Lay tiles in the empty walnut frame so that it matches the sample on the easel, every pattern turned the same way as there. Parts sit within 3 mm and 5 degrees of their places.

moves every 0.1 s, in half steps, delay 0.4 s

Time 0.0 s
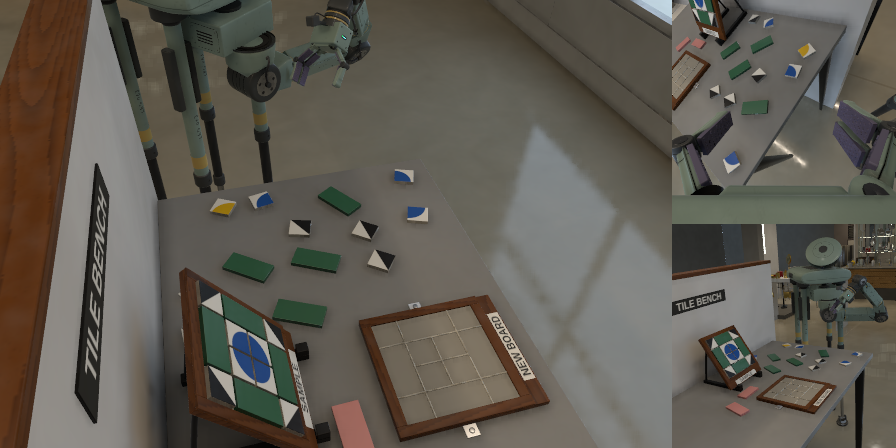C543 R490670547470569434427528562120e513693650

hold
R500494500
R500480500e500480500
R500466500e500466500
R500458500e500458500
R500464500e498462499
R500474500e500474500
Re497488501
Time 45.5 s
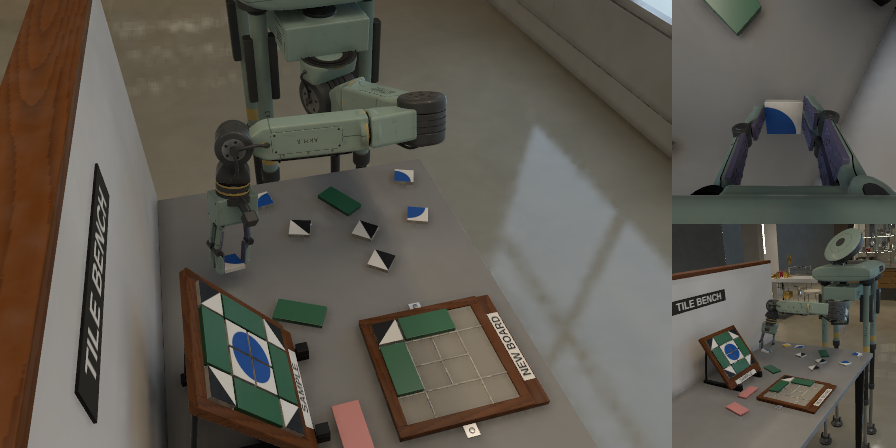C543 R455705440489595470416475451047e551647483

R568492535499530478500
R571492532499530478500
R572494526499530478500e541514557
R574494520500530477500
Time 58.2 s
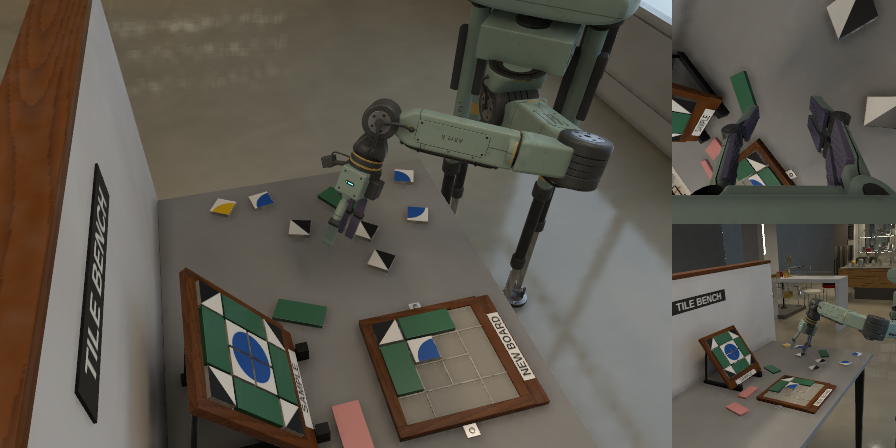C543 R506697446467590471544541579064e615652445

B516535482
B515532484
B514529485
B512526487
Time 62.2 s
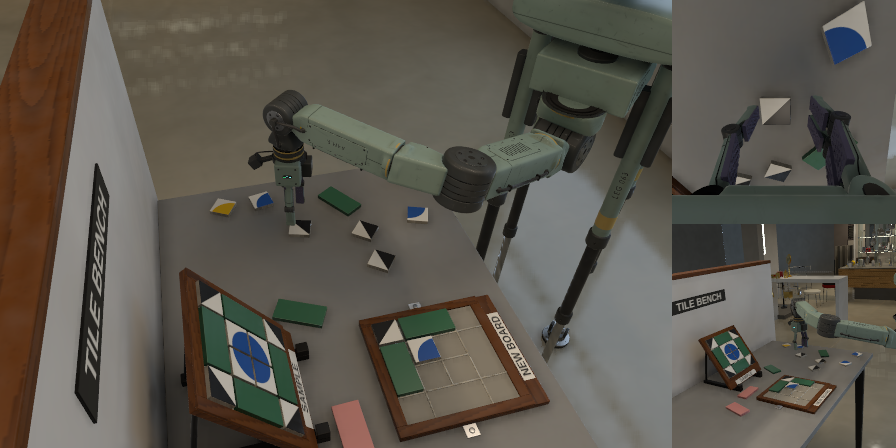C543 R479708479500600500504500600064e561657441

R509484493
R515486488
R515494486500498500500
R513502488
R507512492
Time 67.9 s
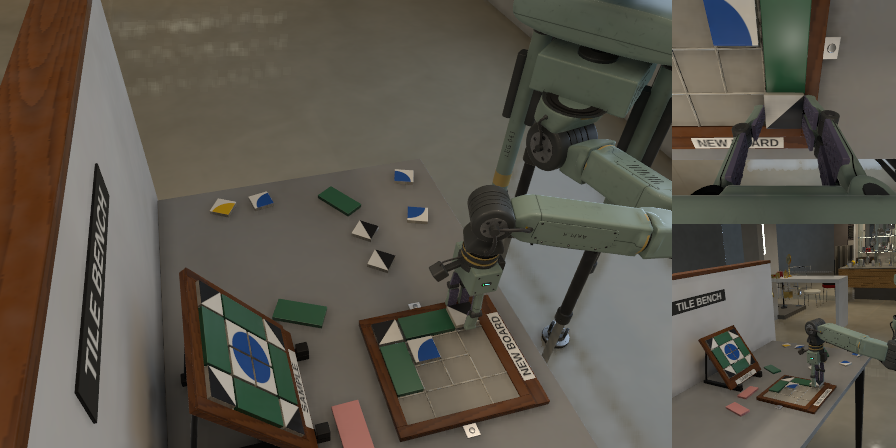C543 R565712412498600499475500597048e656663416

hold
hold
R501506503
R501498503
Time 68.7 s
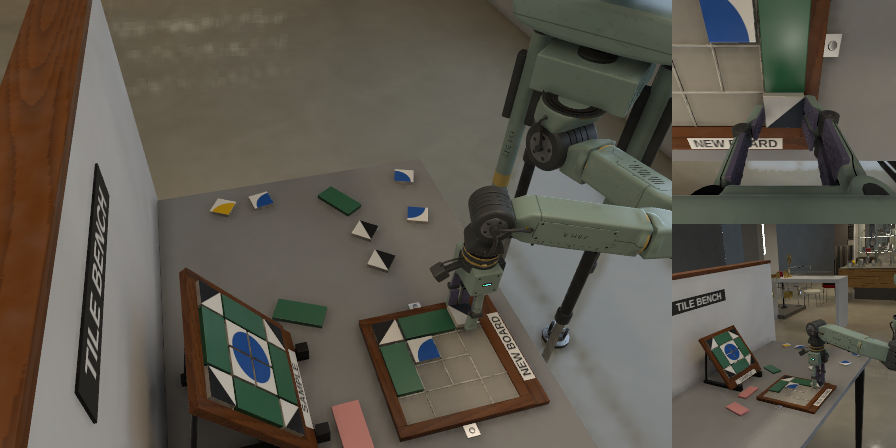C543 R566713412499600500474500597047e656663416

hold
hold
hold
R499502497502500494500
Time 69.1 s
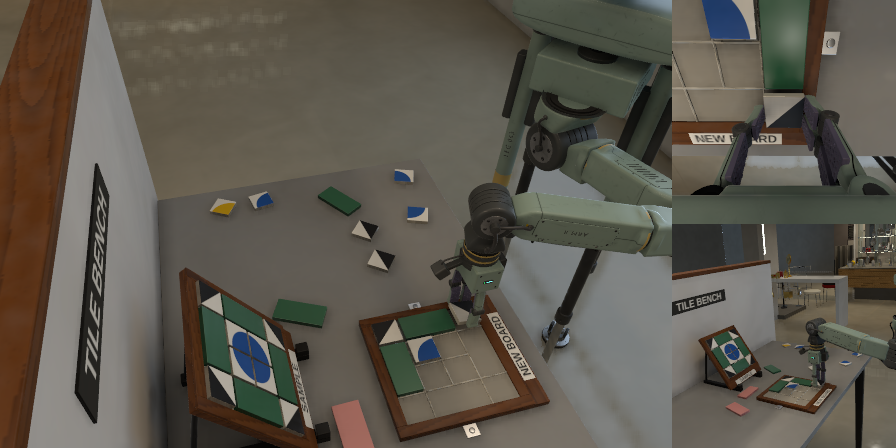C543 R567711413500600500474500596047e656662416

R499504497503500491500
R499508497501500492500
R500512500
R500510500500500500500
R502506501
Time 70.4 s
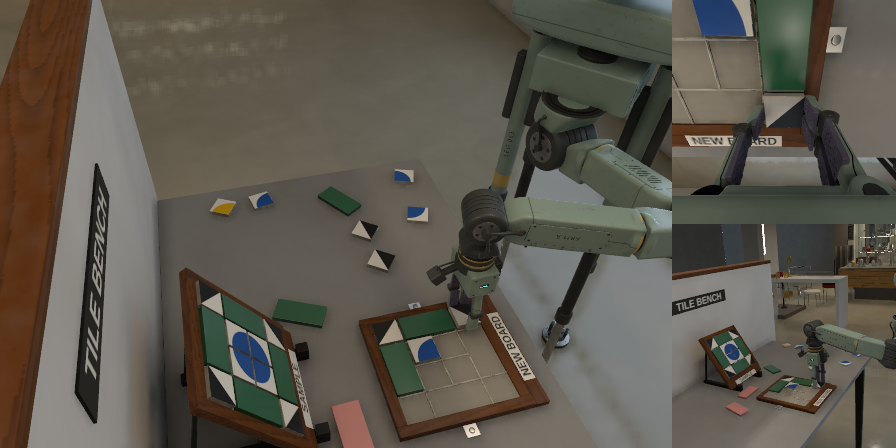C543 R566714413504600501474500596047e654661415

hold
R502500501500500500510
R500500500500500500508
hold
R500500500
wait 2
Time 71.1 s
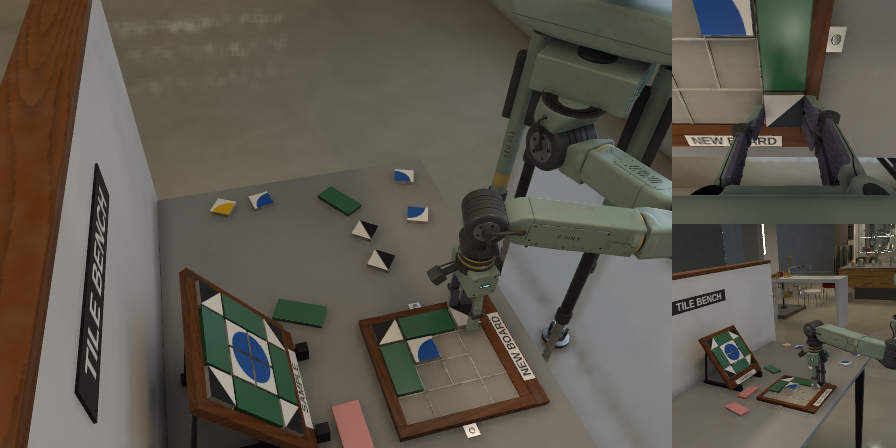C543 R566714413504600501474500596054e654662415

R502490501
R501478503500498500508
R494468511497492503500
R484466522491486507500
R470468536485482514500
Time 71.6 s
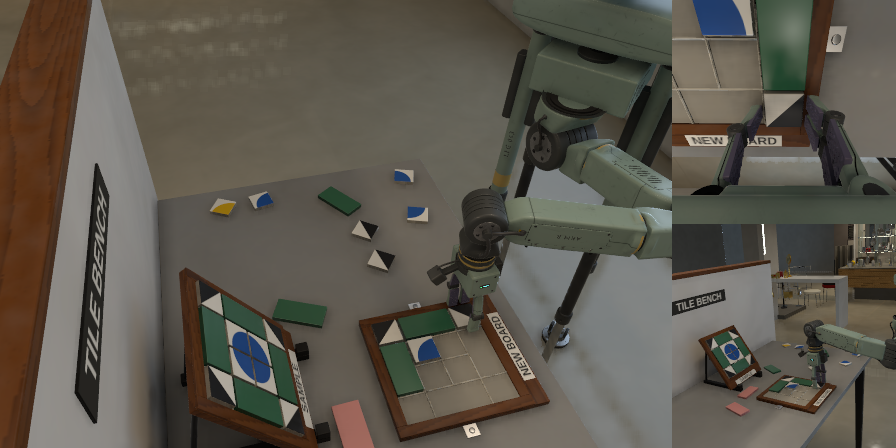C543 R567713413504600501474500596056e654661415

R458472551482480521500
R453478560482482526500
R450482563483484530500
R451488561487484531500
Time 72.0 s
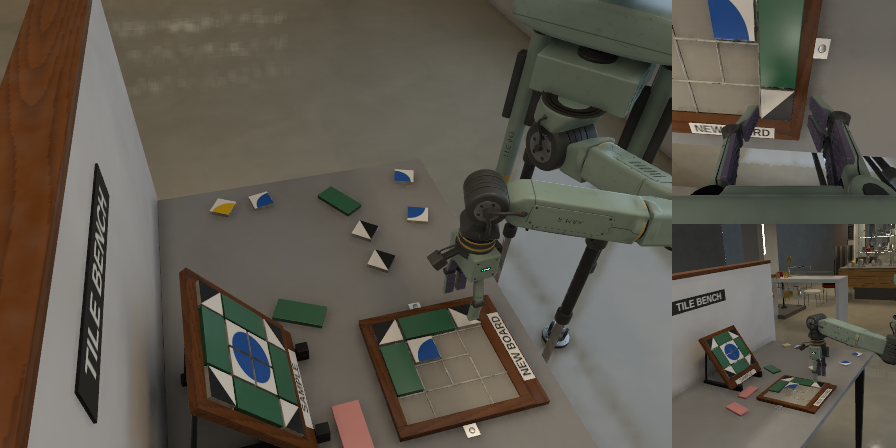C543 R563706418499600494464505593064e653656416

R450490563491482531500
R450494563501478526500
R452496563509474522500e453498489
R454496562516472514500
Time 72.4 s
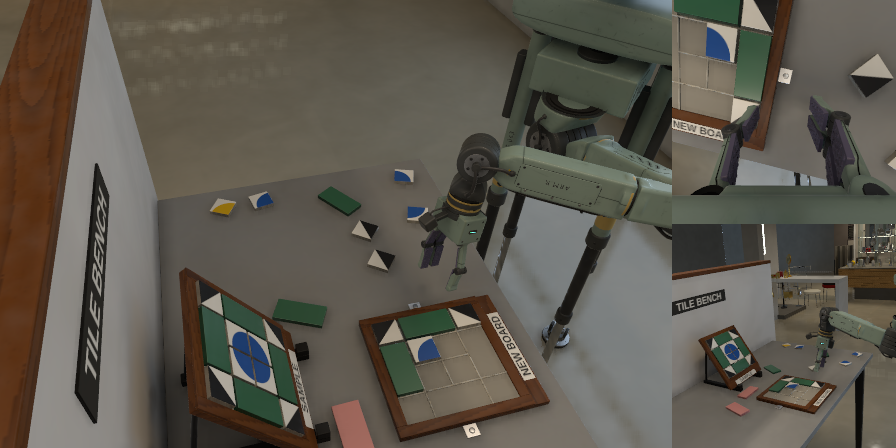C543 R552702431479596480450508587064e651652417

R454498564521472506500
R454500564523474495500
R454502564526476488500
R454504564524478481500
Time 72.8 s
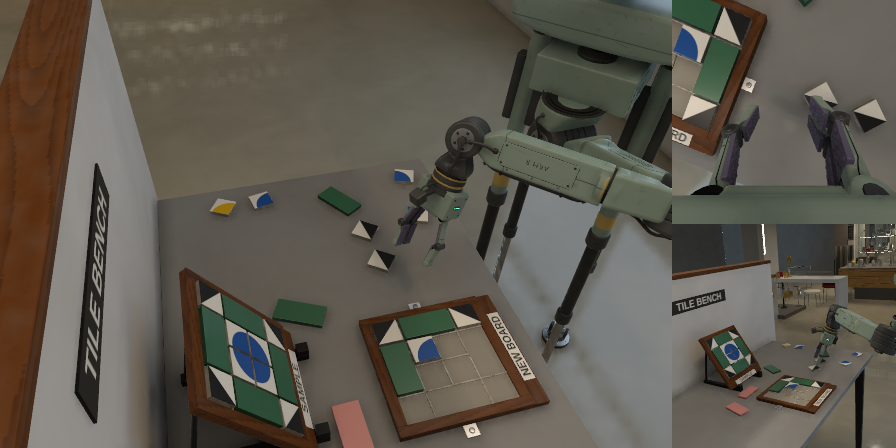C543 R542700445468592479434495575064e640649415

R453508566521478478500e389492513
R453510566517478476500e383516513
R456514563514476478500e388526517
R465520549509478482500e417516519
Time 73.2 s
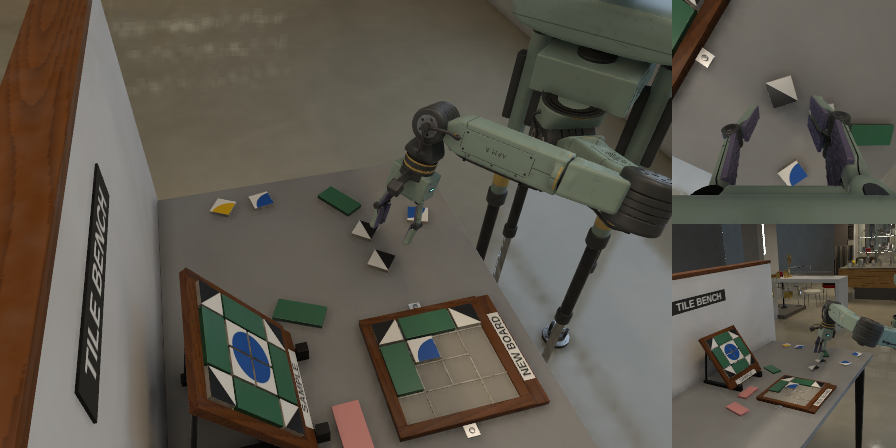C543 R531701459480597491420489560064e619645416

R478522532505482487500
R489522517502490494500
R496520505
R500514500
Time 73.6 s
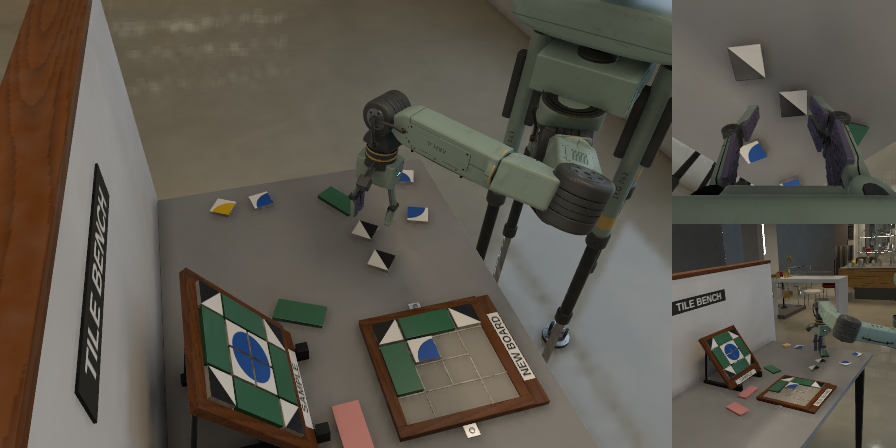C543 R522704472497600499410498544064e596648419

R501506498
hold
hold
hold
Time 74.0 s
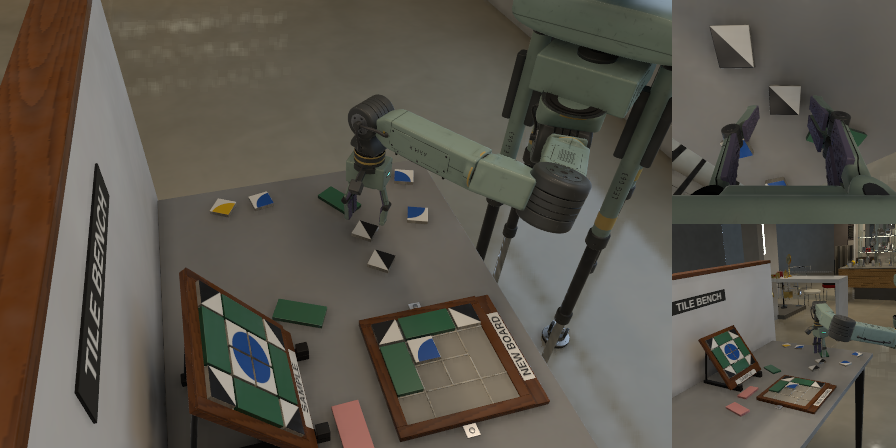C543 R521708475500600500408500540064e593649421

R498518499500500500493
R496538499500502500500
R496540499
R500530500
R500516500
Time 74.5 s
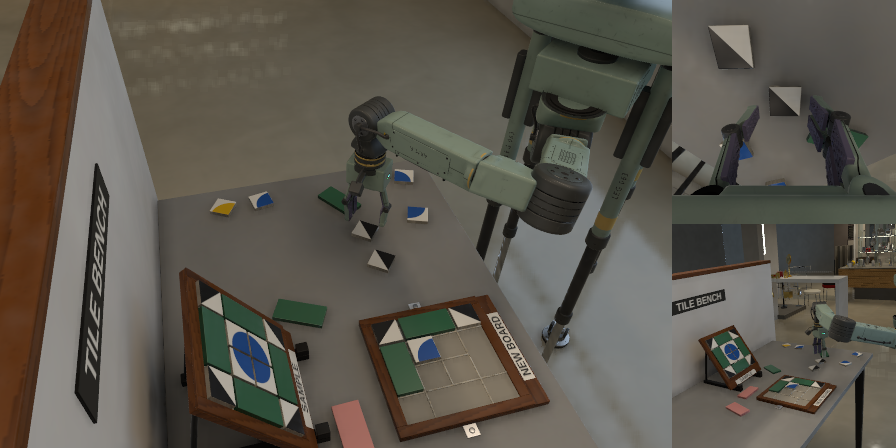C543 R521709474500600500408500540064e593650420

R500508500500500500485
hold
R500502500
hold
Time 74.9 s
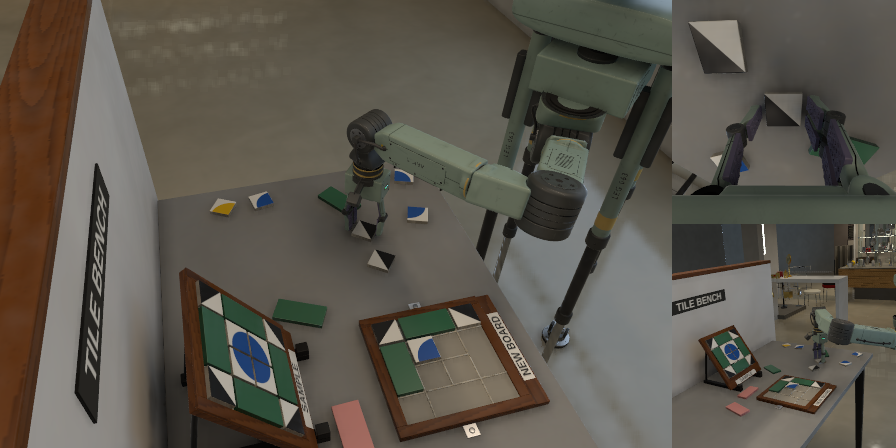C543 R520716474500600500409500541057e592653420

hold
R500492500500500500493
R500484500499502502504
R502476494501508504500
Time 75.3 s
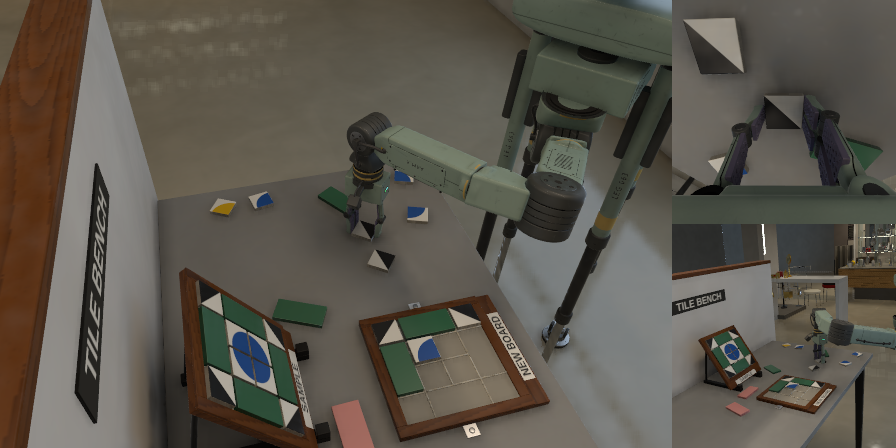C543 R520717474500600500409500541048e592653420

R502472488497516508500
R503470473495524513500
R505470462491528518500
R506474453488526521500
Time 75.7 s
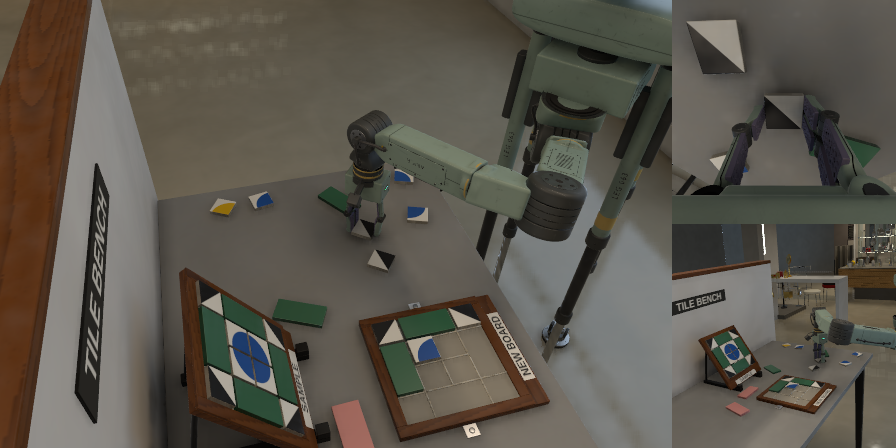C543 R520715474499600500409499542047e593652419

R506480453486526521500
R507484451484526520500
R506486449482524519500
R507488450479524516500
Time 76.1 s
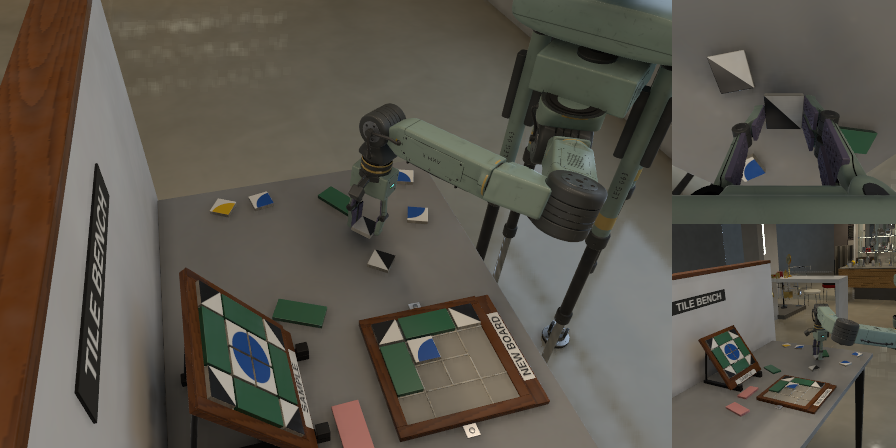C543 R521708467487599496419492558047e604651416

R507488450478526513500
R507490450480528508500
R507492450481530500500
R510492448480530495500
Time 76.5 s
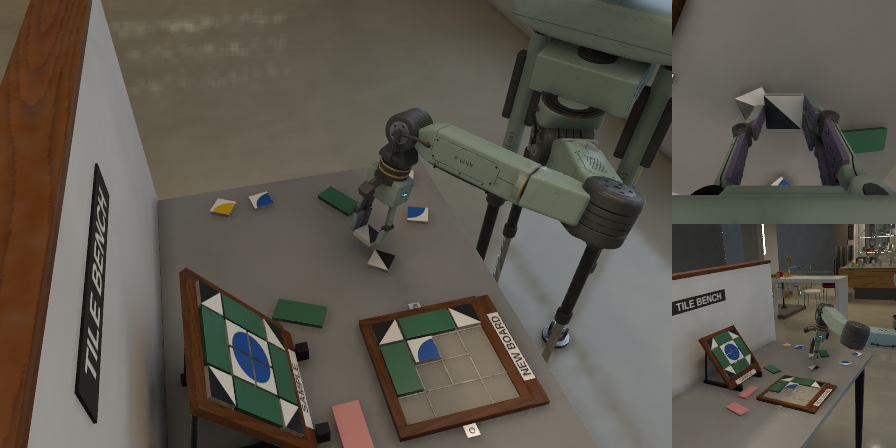C543 R523705456471595488433489574047e617652414

R509494450482530491500
R508494448482530491500
R508494448483530489500
R510494448483530489500
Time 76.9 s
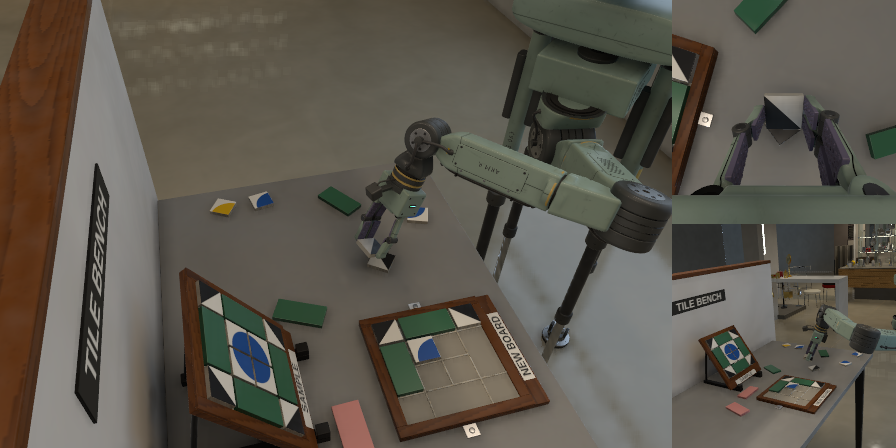C543 R524703445464591481452499588047e626652413

R509496450483530489500
R510496448484532490500
R510496448484532490500
R509498450484530490500
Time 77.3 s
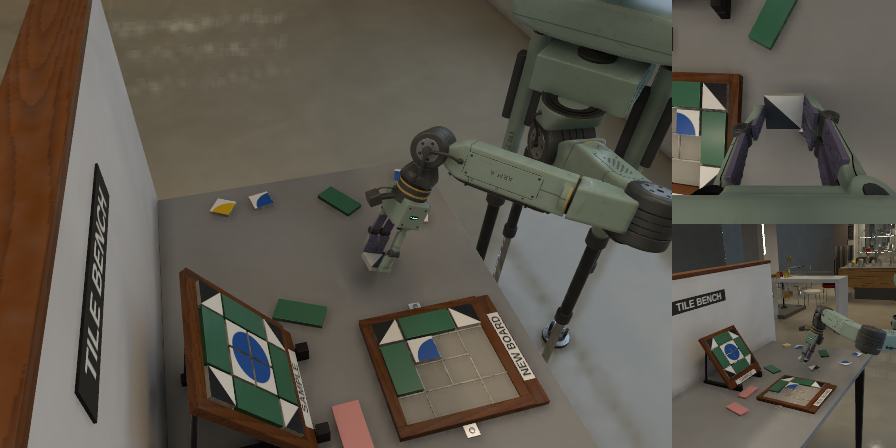C543 R526701434466591477474514596047e631652413

R507498450483530489500e513506500
R509498450483530488500
R509498450485530488500
R509498450485530488500
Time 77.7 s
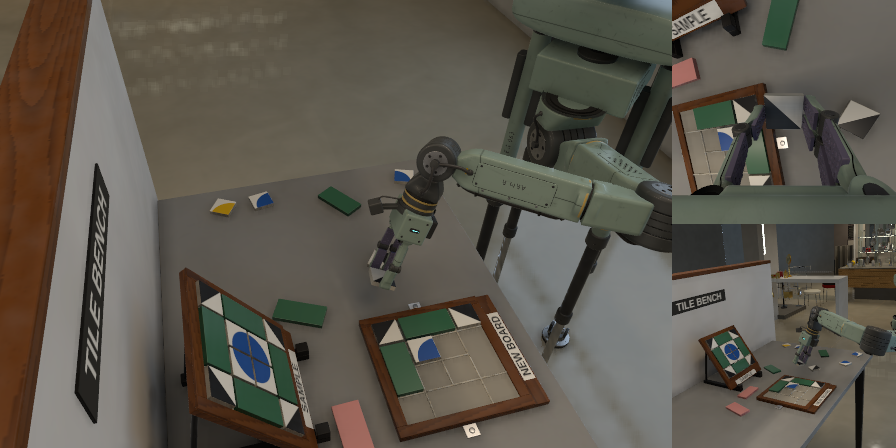C543 R528701422467591474499527596047e636652413

R510498448485532488500
R507498450485532488500
R507500450486530486500
R509500450486530486500
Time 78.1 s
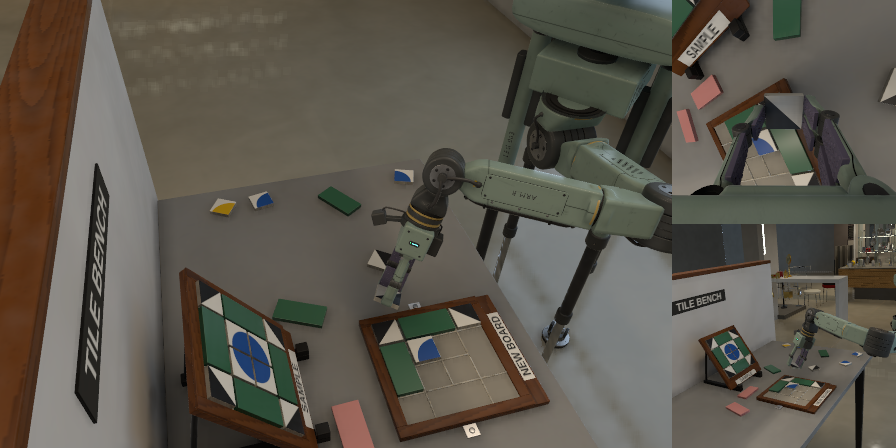C543 R530700411468590471524537590047e639653414

R509500450486530486500
R509502450488530485500
R509502450491530484500
R509502450499528480500
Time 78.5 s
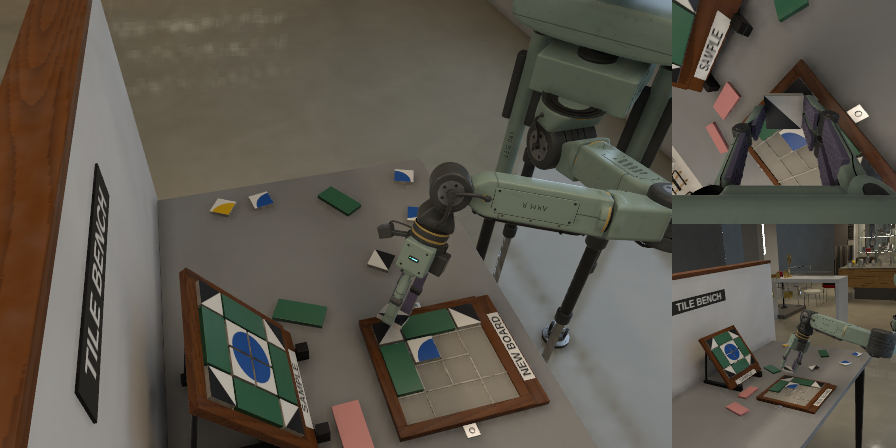C543 R532700400470590469549543576047e640653414

R511502451506526477500
R509504450511524476500
R509504450514524478500
R511506453516522478500
